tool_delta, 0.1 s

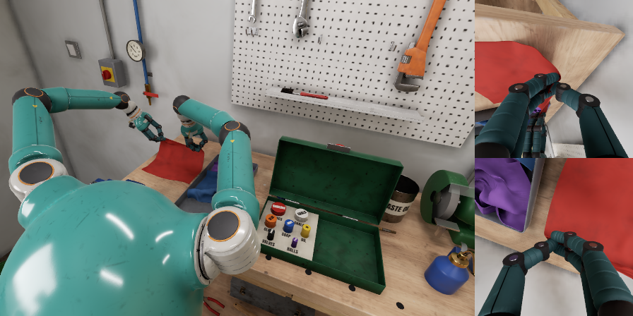R -140 571 939, 18 94 30, -98 20 -5, 0, tips 0 -3 142, 12 4 145, -12 5 146. L -320 572 1010, 56 81 19, 17 -33 93, 0, tips 0 0 144, 12 -1 146, -12 -4 147. Base. Camera 665, 3 55 83, 100 -5 0

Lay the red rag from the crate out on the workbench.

R504501499500500500500t500513493i500489494m500486493 L500496498500500500500t500482489i500516491m500515492
